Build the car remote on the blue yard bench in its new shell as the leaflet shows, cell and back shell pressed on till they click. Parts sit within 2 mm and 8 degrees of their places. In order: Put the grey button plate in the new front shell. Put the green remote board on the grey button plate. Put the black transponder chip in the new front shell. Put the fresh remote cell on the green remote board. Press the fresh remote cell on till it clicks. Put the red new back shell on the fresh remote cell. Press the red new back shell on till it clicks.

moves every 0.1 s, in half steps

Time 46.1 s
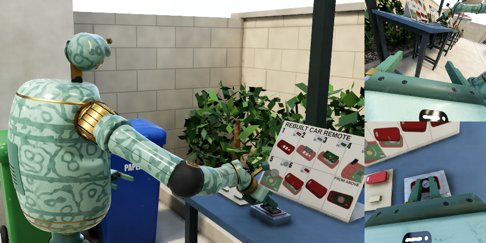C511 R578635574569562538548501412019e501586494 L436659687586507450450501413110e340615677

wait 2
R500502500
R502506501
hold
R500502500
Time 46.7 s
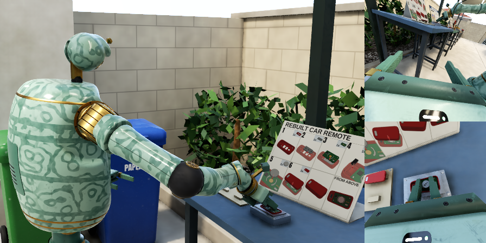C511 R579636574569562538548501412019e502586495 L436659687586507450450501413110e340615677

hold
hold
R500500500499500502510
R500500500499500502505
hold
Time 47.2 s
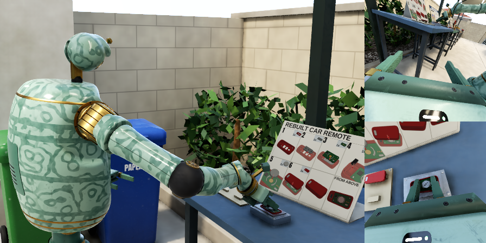C511 R579636574568563537548501412024e502586495 L436659687586507450450501413110e340615677

hold
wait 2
R500494500
R500490500502500499500
R500488500
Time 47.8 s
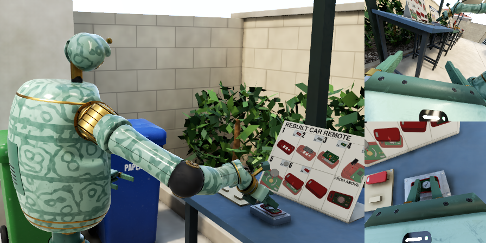C511 R579635574568562538548501412024e502586494 L436659687586507450450501413110e340615677

R498492499500500500482
R500494500
R500496500
R500498500
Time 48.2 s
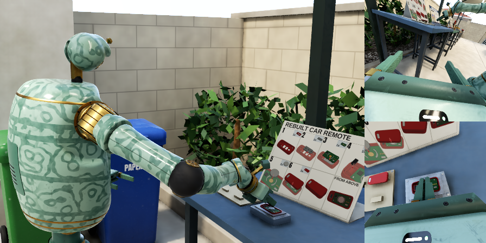C511 R579633574568562538548501412002e502585494 L436659687586507450450501413110e340615677

R500502500
R500506500
R498508499
R498510499
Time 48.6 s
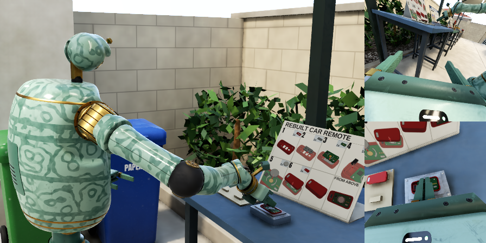C511 R578635574569562538548501412002e502586494 L436659687586507450450501413110e340615677

R500512500
R500512500
R500514500
R500520500
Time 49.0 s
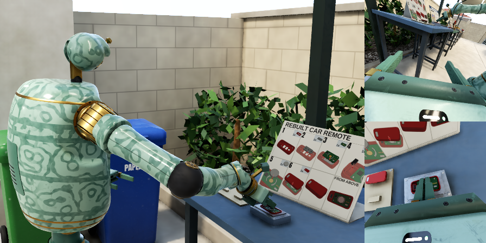C511 R579636574569561538548501412002e501586495 L436659687586507450450501413110e341615677

R501524498
R499524498
hold
hold
hold
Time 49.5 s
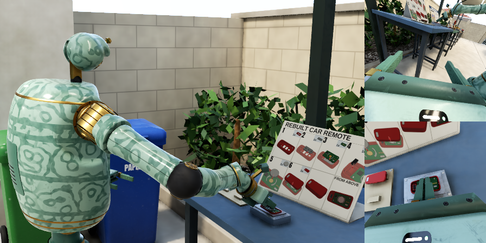C511 R579636574570560539548501412002e501587495 L436659687586507450450501413110e341615677

R499506502
R497488510498500506540
R497470534499500504540
R492458560500500500540
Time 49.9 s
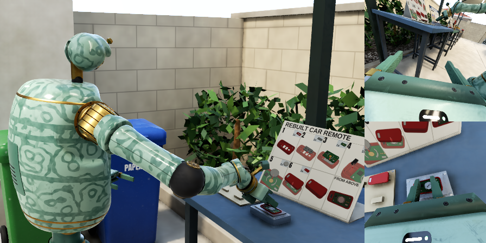C511 R578634576569562538548502412026e503586496 L437659687586507450450501413110e340615677

R486470581498500499540
R487488592498502499539
R488498596 L500500500
R485500598
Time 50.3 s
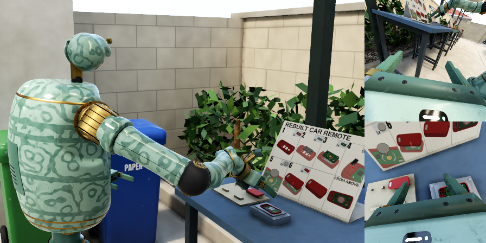C511 R576630593569562537547501412089e507591510 L436659687586507450450501413110e340615677

R484500595500500500500
R486506589
R488518573
R491526554
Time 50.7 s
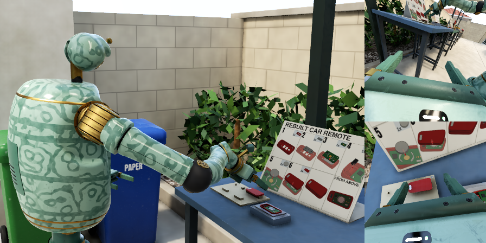C511 R572631615569563537547501412089e509595526 L436659687586507450450501413110e340615677

R493528533
R495524517
R498516508
hold
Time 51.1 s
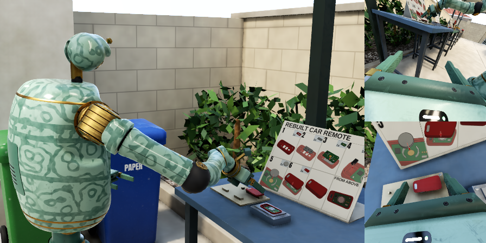C511 R571636620569563537547501412089e508597532 L436659687586507450450501413110e340615677

hold
hold
R501506498
R502512499
R502514501
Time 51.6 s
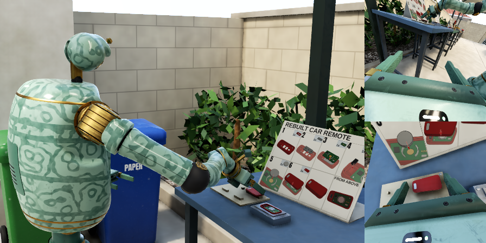C511 R572638620569563537547501412089e508598532 L436659687586507450450501413110e340615677

R501510502
hold
hold
R499500498500500500497
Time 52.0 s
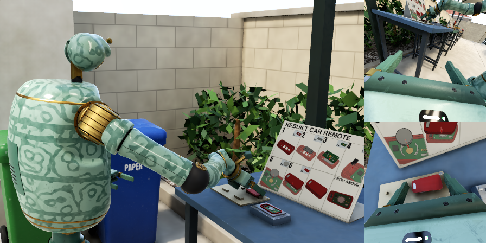C511 R572639620569563537547501412089e508598532 L436659687586507450450501413110e340615677

R499500498500500500496
R500500500500500500497
hold
R500500500500500500497
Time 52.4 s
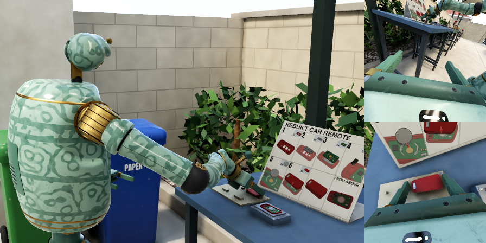C511 R572639620569563537547501412083e508598532 L436659687586507450450501413110e340615677

hold
R500500500500500500497
R500500500
R500500500500500500497
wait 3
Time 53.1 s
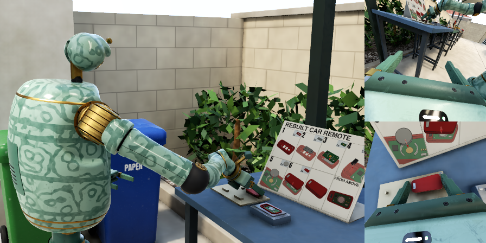C511 R572639620569563537547501412077e508598532 L436659687586507450450501413110e340615677

R499480496
R501458490
R505448466
R509452438
